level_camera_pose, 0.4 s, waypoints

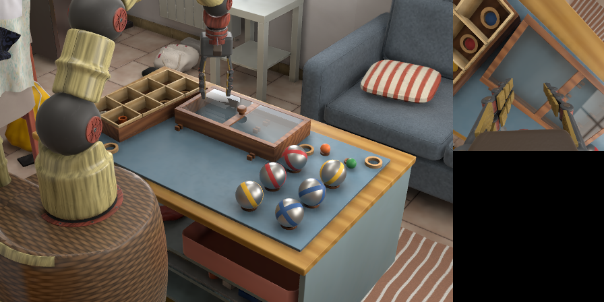R -37 923 1773, -2 100 0, 100 2 9, 62. Base. Camera 1045, 0 54 84, 100 0 0
R491731693498600500600502509062 B500500500

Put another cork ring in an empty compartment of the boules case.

R523731676498600500600502507062
